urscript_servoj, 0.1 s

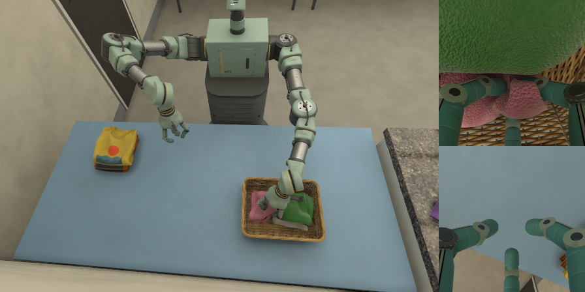R joints 132 43 -124 107 -94 92 -63, 476 -244 1009, 8 0 -100, 0 -100 0, 36, tips 0 -26 146, 23 13 146, -23 13 146. L joints 88 13 -94 31 -103 87 21, 720 155 846, 17 -22 -96, 87 50 3, 17, tips 0 20 144, 13 -7 142, -14 -7 142. Torso joints 280. Base. Camera 986 37 1835, -49 -10 -87, -8 99 -7
servoj([2.3025, 0.7492, -2.1567, 1.8755, -1.6380, 1.6020, -1.1072]) # right
rq_move(190) # right
set_thumb([0.000, -0.026, 0.146]) # right
set_index([0.023, 0.013, 0.146]) # right
set_middle([-0.023, 0.013, 0.146]) # right
servoj([1.5431, 0.2208, -1.6432, 0.5398, -1.7895, 1.5119, 0.3609]) # left
rq_move(224) # left
set_thumb([0.000, 0.020, 0.144]) # left
set_index([0.013, -0.007, 0.142]) # left
set_middle([-0.014, -0.007, 0.142]) # left
set_torso([0.280])
set_base([0.000, 0.000, 0.0000])

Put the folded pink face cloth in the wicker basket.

servoj([1.5463, 0.2196, -1.6439, 0.5395, -1.7896, 1.5151, 0.3613]) # left
rq_move(221) # left
set_thumb([0.000, 0.020, 0.145]) # left
set_index([0.013, -0.008, 0.144]) # left
set_middle([-0.015, -0.009, 0.144]) # left
